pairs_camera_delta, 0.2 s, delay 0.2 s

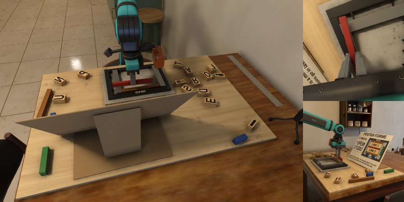R -78 -84 791, -1 70 71, -18 -70 69, 11. Camera 593, 3 -70 -71

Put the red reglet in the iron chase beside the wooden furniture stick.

position x=+17 y=-45 z=+55 rotation rx=+0.7 ry=-1.9 rz=-3.3 grip=-11
